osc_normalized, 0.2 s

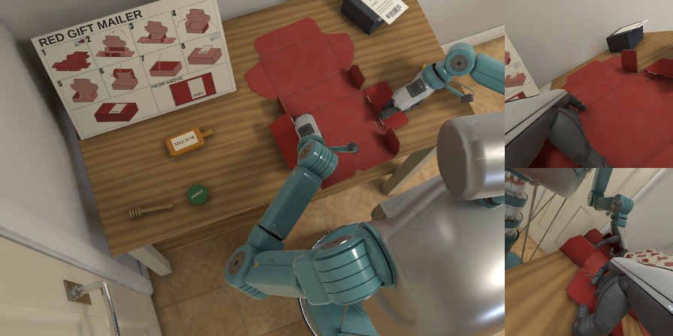R 383 -145 781, 1 17 -99, 1 99 17, 26, tips 16 19 107, 16 75 108, 6 44 74. L 414 78 792, 0 -25 -97, -100 1 -1, 75, tips 15 15 121, 15 -105 124, 6 -44 74. Base. Camera 41 438 2139, 26 -13 -96, -42 -91 1

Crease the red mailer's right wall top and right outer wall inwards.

[0.000, 0.013, 0.024, -0.077, -0.004, -0.002, 0.46, 0.000, 0.000, 0.000, 0.000, 0.000, 0.000, 0.000, 0.000, 0.000, 0.000, 0.000, 0.000, 0.000, 0.000, 0.000, -0.25, 0.000, 0.000, 0.000, 0.000, 0.000, 0.000, 0.000, 0.000, 0.000, 0.000, 0.000, 0.000]
